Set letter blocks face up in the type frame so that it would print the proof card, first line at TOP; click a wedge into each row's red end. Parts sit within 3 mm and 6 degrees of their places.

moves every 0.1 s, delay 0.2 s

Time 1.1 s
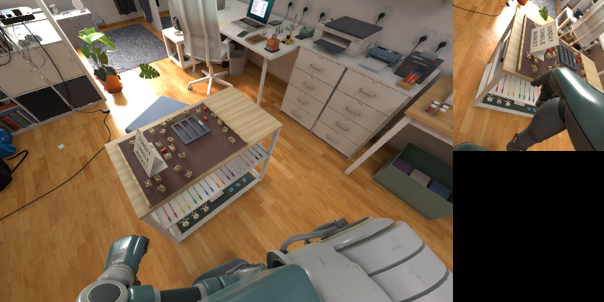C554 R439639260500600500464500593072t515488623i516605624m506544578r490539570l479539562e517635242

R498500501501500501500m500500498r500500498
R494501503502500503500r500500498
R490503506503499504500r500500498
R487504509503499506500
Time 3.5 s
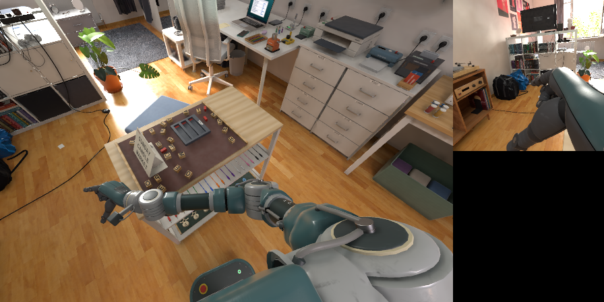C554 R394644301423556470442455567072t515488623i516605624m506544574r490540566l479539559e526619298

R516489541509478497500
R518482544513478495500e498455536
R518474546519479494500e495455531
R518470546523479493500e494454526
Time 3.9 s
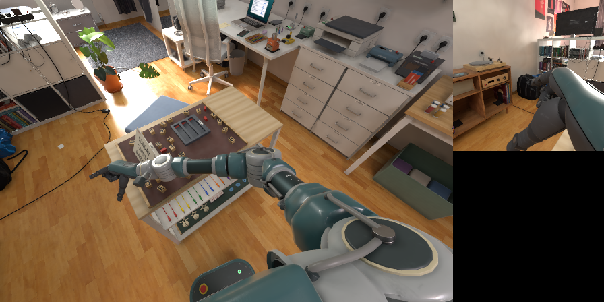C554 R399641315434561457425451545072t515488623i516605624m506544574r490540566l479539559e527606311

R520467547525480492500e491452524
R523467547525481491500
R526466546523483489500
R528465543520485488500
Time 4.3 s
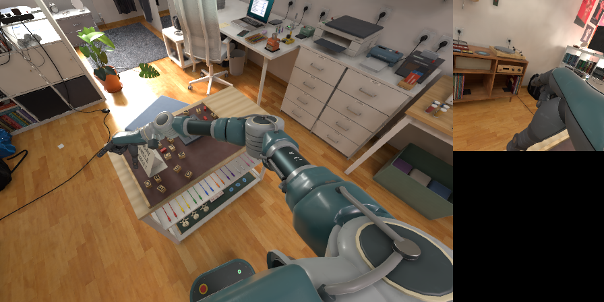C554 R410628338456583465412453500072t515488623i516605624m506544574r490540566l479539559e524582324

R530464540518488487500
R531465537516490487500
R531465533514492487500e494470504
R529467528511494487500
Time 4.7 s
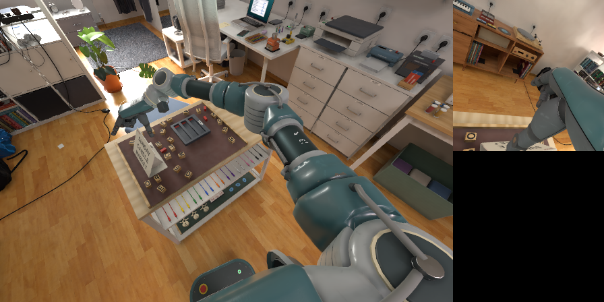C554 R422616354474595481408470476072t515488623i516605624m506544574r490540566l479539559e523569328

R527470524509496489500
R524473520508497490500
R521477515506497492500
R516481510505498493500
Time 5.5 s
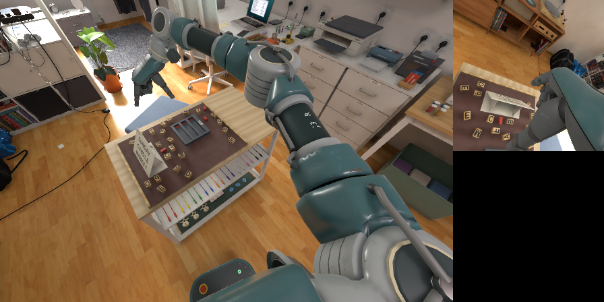C554 R441596372500600499407499463072t515488623i516605624m506544574r490540566l479539559e522550330

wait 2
R500499497
R500499496
R499499496
hold
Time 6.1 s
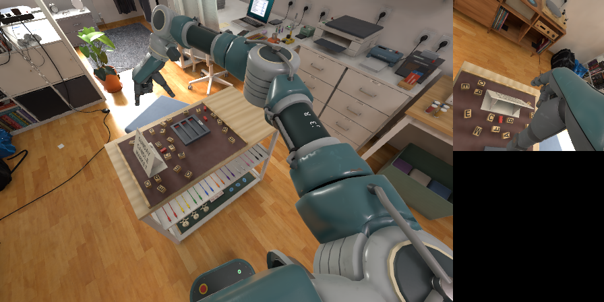C554 R441596372500600500408500462072t515488623i516605624m506544574r490540566l479539559e522549330

hold
hold
B501500501
B506498504
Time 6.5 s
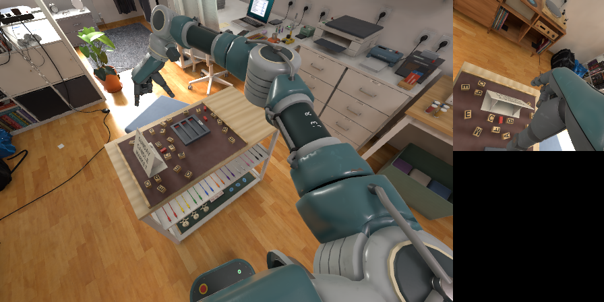C554 R441596372500600500408500462072t515488623i516605624m506544574r490540566l479539559e522549330

B514496510
B523493517
B530491522
B537490527
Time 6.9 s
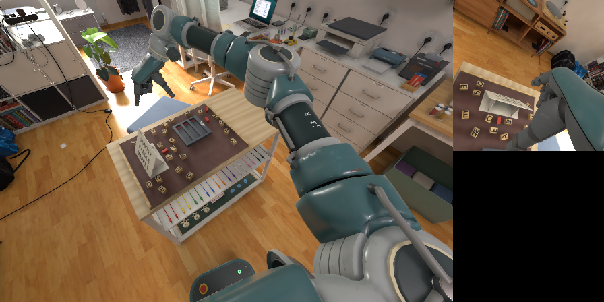C554 R441595372500600500408500462072t515488623i516605624m506544574r490540566l479539559e522550330

R500499498 B542489530
B546488533
B548487535
B549487536
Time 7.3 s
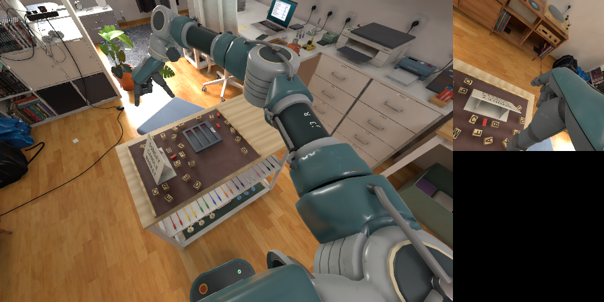C554 R441596372500600500408500462072t515488623i516605624m506544574r490540566l479539559e523550327

B548487536
B546488534
B542489531
B537490527
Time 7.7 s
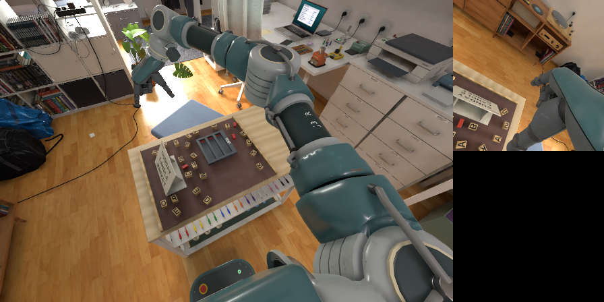C555 R441596371500600500408500462072t515488623i516605624m506544574r490540566l479539559e522549329

B531491523
B524493517
B516495511
B507498505
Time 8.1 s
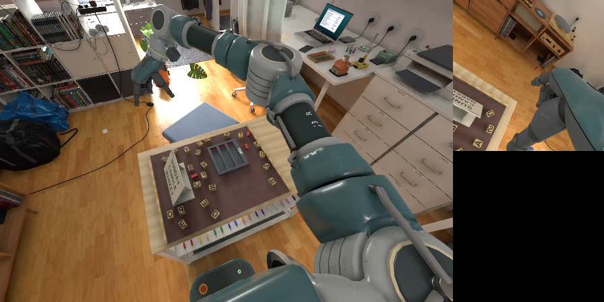C555 R441596371500600500408500462072t515488623i516605624m506544574r490540566l479539559e524549327

hold
hold
hold
hold
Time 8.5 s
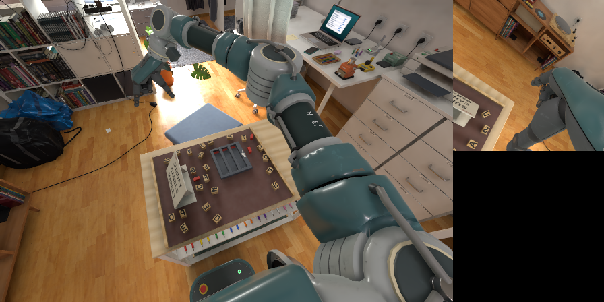C555 R441596371500600500408500462072t515488623i516605624m506544574r490540566l479539559e523549329

hold
hold
hold
hold
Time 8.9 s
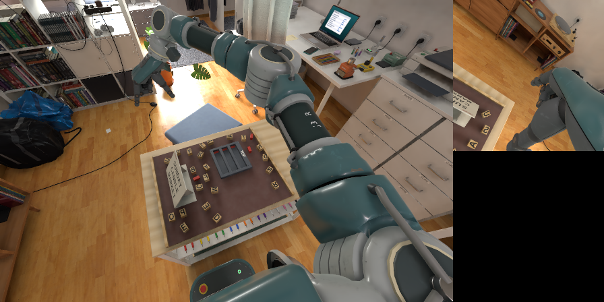C555 R441596371500600500408500462072t515488623i516605624m506544574r490540566l479539559e522549329

hold
R500502498
R499506498e496507499
R499512498e496514499
R499516498e496519499
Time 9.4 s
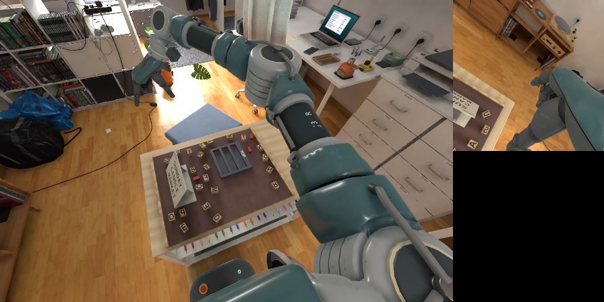C554 R441596371500600500408500462072t515488623i516605624m506544574r490540566l479539559e522550330

R500521498e497522499
R500526498e498526499
R500529498e497529500
R500526498e497526499
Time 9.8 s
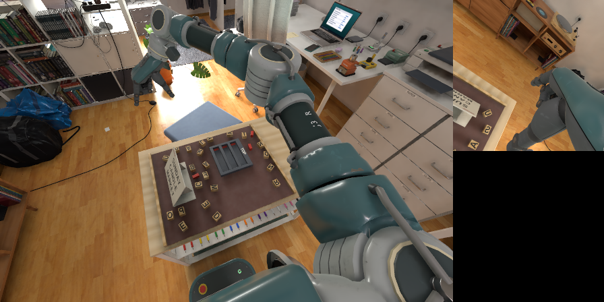C554 R441596371500600500408500462072t515488623i516605624m506544574r490540566l479539559e522549330

R500523498e497524499
R500522498e497524499
R500523498e497525499
R499523498e496525499
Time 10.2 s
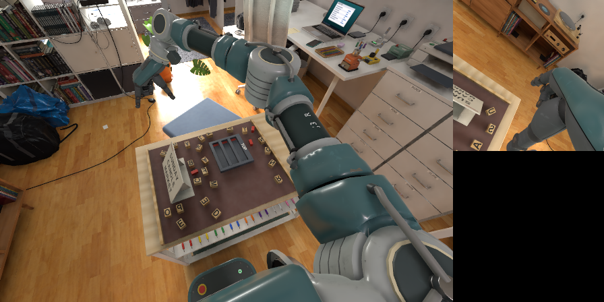C554 R441597371500600500408500462072t515488623i516605624m506544574r490540566l479539559e522552330

R499522498e496525499
R499524498e497525499
R500522498e497523499
R500522498e497523499
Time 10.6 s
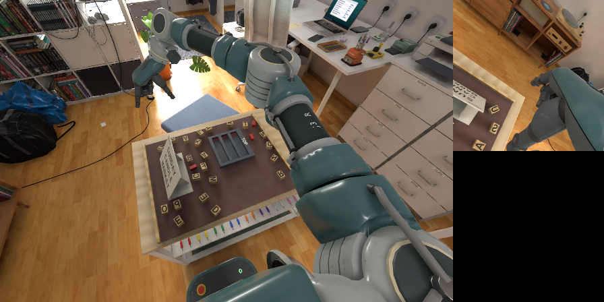C554 R441597371500600500408500462072t515488623i516605624m506544574r490540566l479539559e522550330

R500522498e497524499
R500524498e497526499
R500523498e497525499
R500523498e497525499
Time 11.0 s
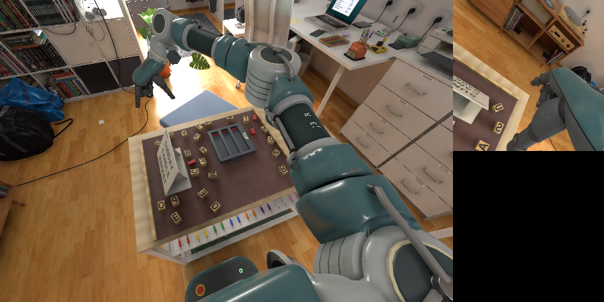C554 R441597371500600500408500462072t515488623i516605624m506544574r490540566l479539559e522550330

R500522499e497525499
R500522499e496525499
R499520498e496523499
R499515498e497519499
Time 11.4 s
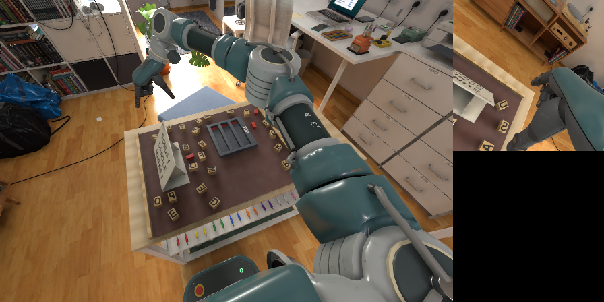C554 R441597372500600500408500462072t515488623i516605624m506544574r490540566l479539559e522550330

R500509498e497513500
R500504498e498506499
hold
Re496502500
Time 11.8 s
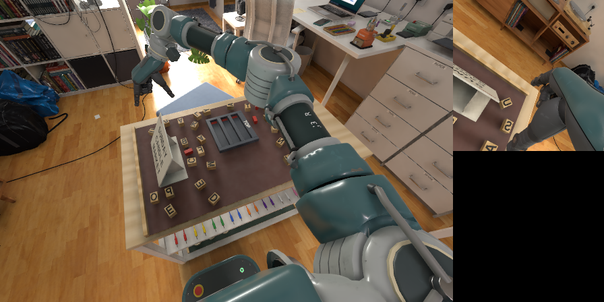C555 R441596371500600500408500462072t515488623i516605624m506544574r490540566l479539559e522550330

hold
hold
R499506500501500500500t500502501i500498501
R499511502503500500500t500507501i500493501
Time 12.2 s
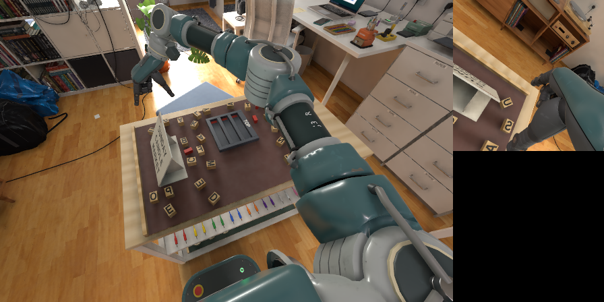C554 R441596371500600500408500462072t515488623i516605624m506544574r490540566l479539559e522550330

R498521505505500501500t500512501i500489501
R497529508507500503500t500514501i500488501
R497535509508500503500i499487500
R497535509508500503500i499487500e501516499
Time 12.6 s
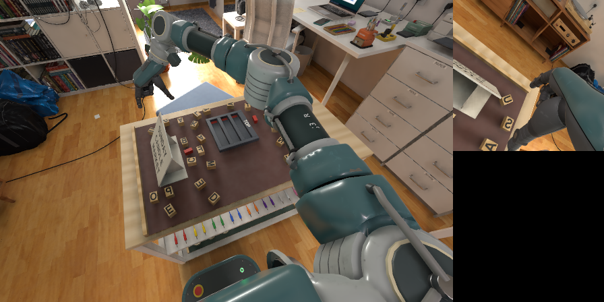C554 R441600373500600503408501462063t515493624i516598625m506544574r490540566l479539559e522552330

R497535508507500503500t500503498i500488500
R497534507506500503500t500508499i500488500
R497526505505500502500t500511500i500495500
R498516503504500501500t500511500i500495500
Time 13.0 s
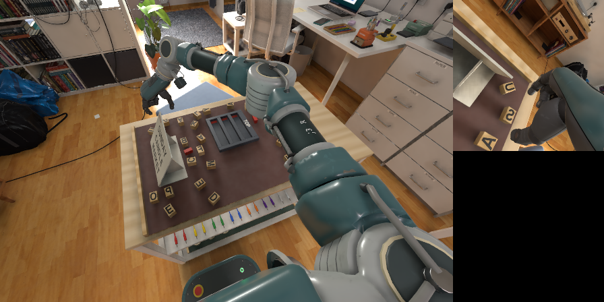C554 R439616378495599515408501462042t515505624i515580625m506544574r490540566l479539559e523561330

R499506500502500501500t499500500i500498500
Rt500502500i501493499m500500499r500500499l500500499
Ri500498500m500500501r500499500l500501500
Rt501505500m500500501r500499500
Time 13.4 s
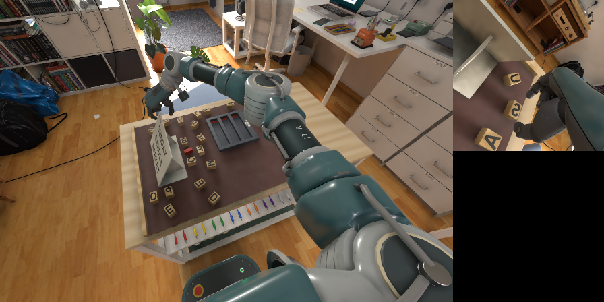C555 R439622380493598519408501462029t515515624i515575625m506544574r490540566l479539559e523563329

Rt500505500m500500501r500500501l500500501
R500501499t500503500i500497500r500501500
R500508499i499500500
R499515499500499500500t500502500i500501500
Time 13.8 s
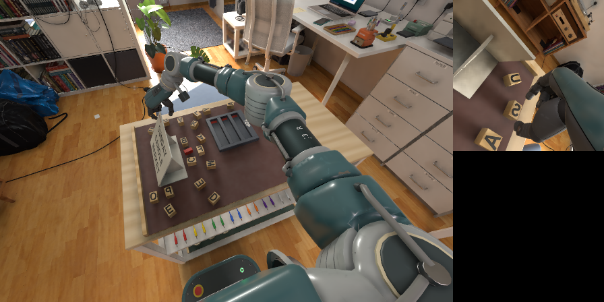C554 R439622380493598519408501462025t515518624i515573625m506543574r490540566l479539559e523563329

R499517499
R500514498t500503500i500497500
R500508498t500505500i500495500
R500504498t500505500
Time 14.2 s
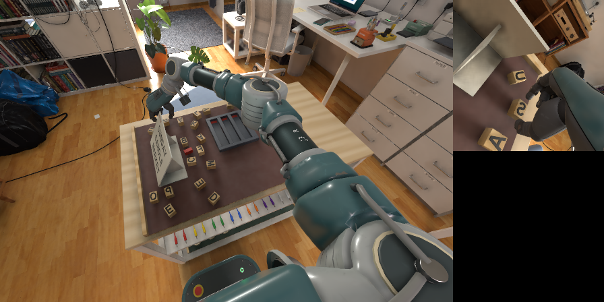C555 R439628380493598518408501461023t515520625i515573625m506543574r490541566l478539560e521567328

Rt500505500i500495500
Rt500505500i500495500
R500495499t500503499i500496499
R500491499t500508498i501492498m500500498r500500498l500500498
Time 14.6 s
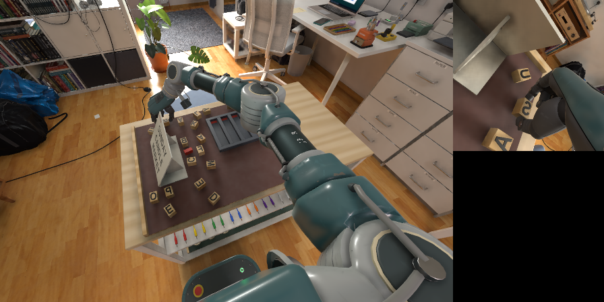C554 R439630380493598518408500461016t515525625i515568626m506543574r490541566l478539560e521568328

R500484499t501513496i502487496m500500497r500500497l501500497
R501480498500501500500t501514496i502487496m500500497
R505482497500507500500t501514496i502486496m500500497r500500497l501501497e515487505
R512489496500514499500i501486496m500500497r500500497
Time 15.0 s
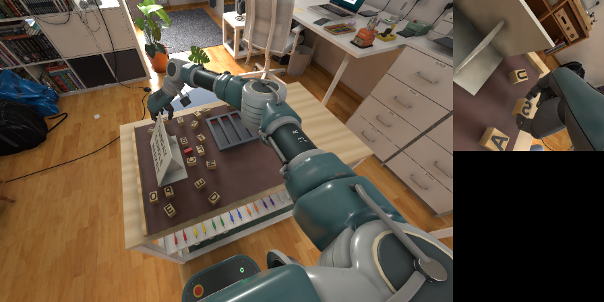C555 R439627380493598518408501461014t515526624i516567625m506543573r490540565l479539558e521566328

R521493494500523499500m500500497l501500498
R527493493501531500500m500500497r500500497l500500498e548472504
R530493492501534501500e544465502
R528494491500532501500t501514497m500500497r500501497l500500498e531465499
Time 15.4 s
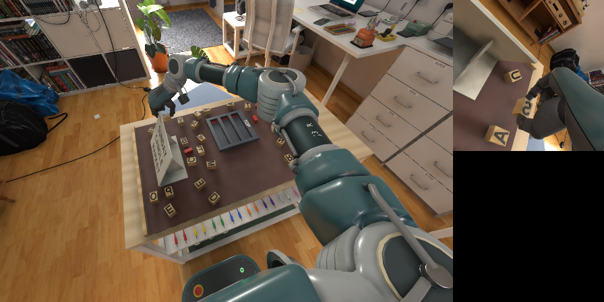C555 R444622379498598520402502479013t515527624i515566625m506544569r490540561l479540555e533560331

R526497491499531501500
R526497492499532501500m500500497r500501498l500501498e520484497
R528497493499533500500e521499497
R531497493500536500500
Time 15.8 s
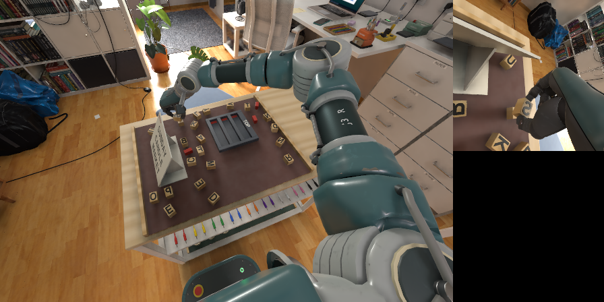C554 R455620376506598520403501524013t515527624i515566625m506544566r490541558l479540553e547546330

R533497493500539500500m500501499r499501499l500501499
R535497492500541500500
R536498492500542500500
R537499493500543500500e503498499
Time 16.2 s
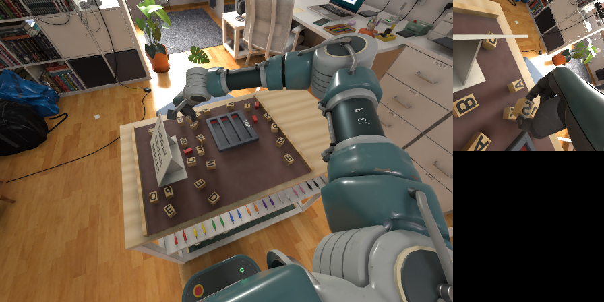C554 R470619373515598514432501573013t515527624i515566625m506544564r490542557l478541551e557546329

R537500493500542499500
R537500493500542499500
R537501492499542499500
R538502492499543499500e497503501
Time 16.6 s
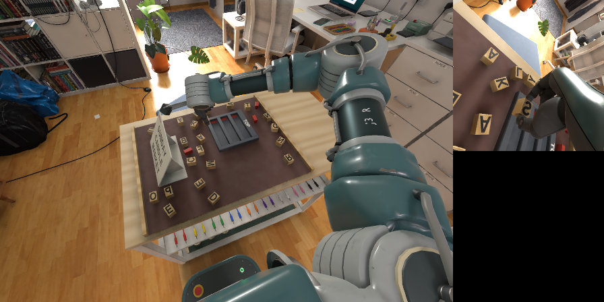C554 R486618370520598504484500599014t515527624i515566625m506545563r490542556l478542551e558545328

R538502492499543499500e499497500
R538502492499542499500e500499500
R539503491499542499500e505504499
R539504491499542499500e509508498
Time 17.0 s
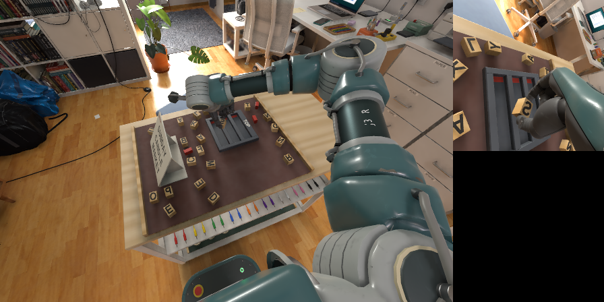C554 R499618367519598493535500594014t515527624i515566625m506545563r490542556l478542551e558546328

R539504491499542500500e507499498
R533503493499536500500e505491498
R523501495500526499500
R512501496500515499500
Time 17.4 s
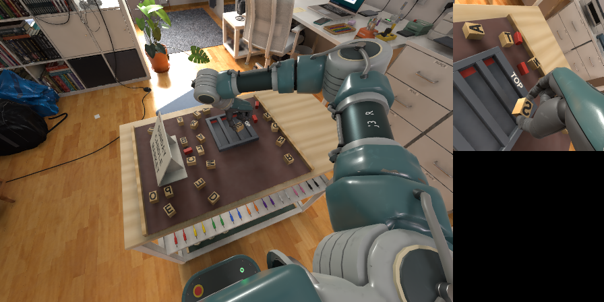C554 R515620363512598483581500559014t515527624i515566625m506545563r490542556l478542551e561546327

hold
hold
hold
hold
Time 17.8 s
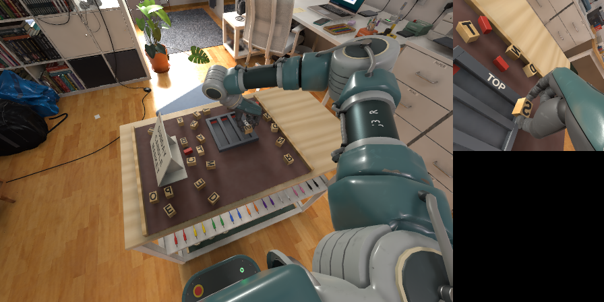C554 R522621362508598481593499536014t515527624i515566625m506545563r490542556l478542551e563545327

R500500499
R500499500
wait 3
R498506497t500514496m500501499r500501499
R498512496
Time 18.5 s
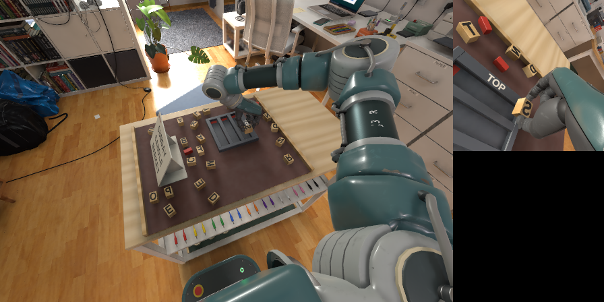C554 R522621362508598480593499536014t515527624i515566625m506545563r490542556l478542551e563545327

R498514497
R499511498
R500509497
R501506495
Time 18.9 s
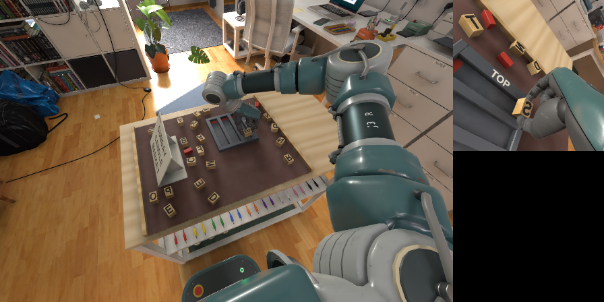C554 R521625361508598480593499536014t515527624i515566625m506546562r490543556l478542551e562547327

R501503496
R500501498t501510498i502490498
Rt500504499i500496499
R499501500t500499500i500501500
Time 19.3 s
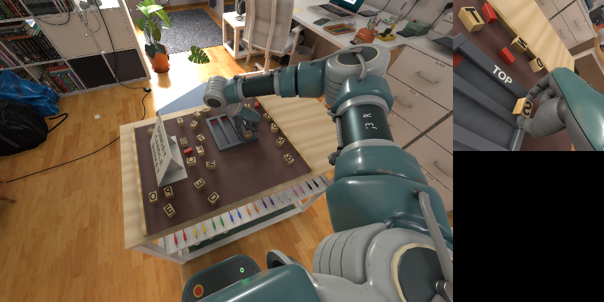C554 R522628360508598481593499536014t515527624i515567625m506546562r490543556l478542551e562549327

Rt500499500i500501500
R499498499t500498500i500502500
R499489499t500497500i500502500
R499480500500499500500t500498500i500502500
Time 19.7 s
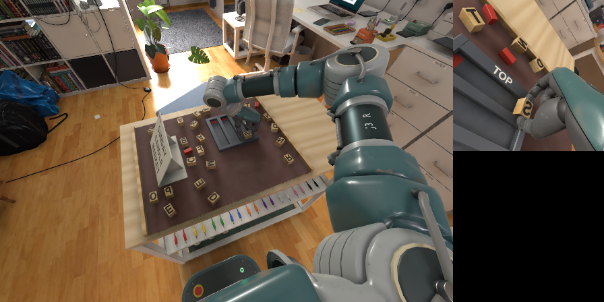C554 R521628361508598480593499536017t514525624i515569625m506546562r490543556l478542551e562549328

R495481507502493501500t500496500i500503500m500499502r500499502l500499501
R489489515503486502500t501497500m500499506r500498504l500499504e495491501
R477494526505475503500i500502500r500499503l500499503e491491502
R465494533507466505500m500500506r500499506l501499505e491493502
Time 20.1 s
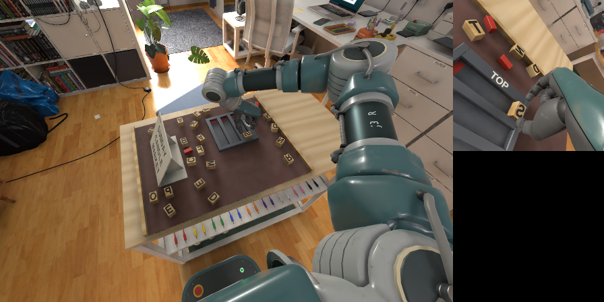C554 R520622363508598482591500542021t514522624i515571625m506545563r490542557l478541551e563547327

R455494531508461507500m500500506e492497502
R450494526507460508500m500499505r500500504l500500503e495497501
R446495518506460509500r500500502l500500502e496500501
R445496513505460510500m500500502r500500502e497502501
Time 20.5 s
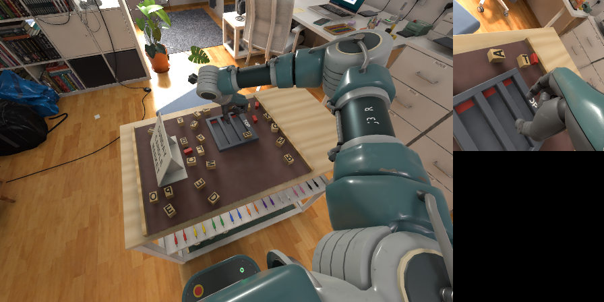C554 R503620377505600495556501583023t515521624i515573625m506544572r490541563l478540557e559543328

R444498508504460511500e499507501
R443499505502460511500l501500501e495507502
R442500501500460511500r500499501
R442499498499460511500
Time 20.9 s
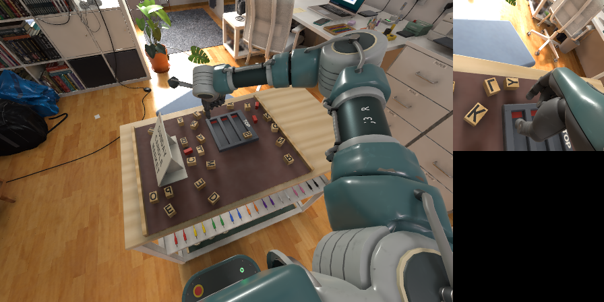C554 R480619382493600499503501600023t515521624i515573625m506544574r490541565l478540559e557545329

R447500496498463510500l500499501
R451500495497466509500
R453501492496468508500
R453502490495469508500
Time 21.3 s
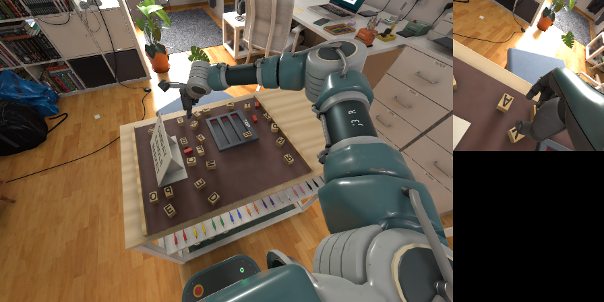C554 R458620381483598488452502588023t515521624i515573625m506544574r490540566l478539560e550549330

R453503487494469507500
R454504483494467506500
R455505478493466505500
R465505476494471504500
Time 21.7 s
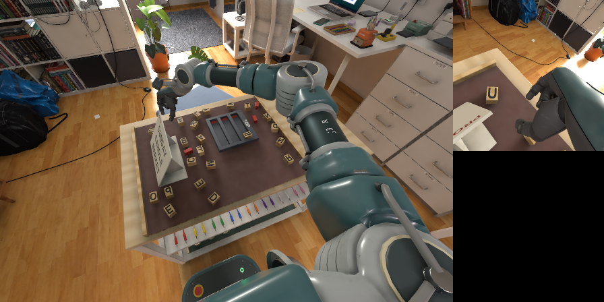C555 R441620377482595474422502563023t515521624i515573625m506544574r490540566l478539560e540558331

R477504479496479503500
R491502487498489502500
hold
R500500498500499500500
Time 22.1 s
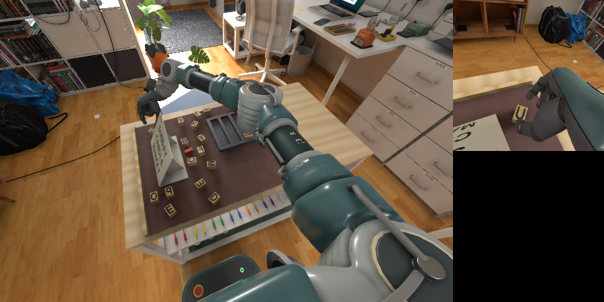C554 R429622369489591461405501531023t515521624i515573625m506544574r490540566l478539560e519568328

hold
hold
R501507499501500500500
R501515500
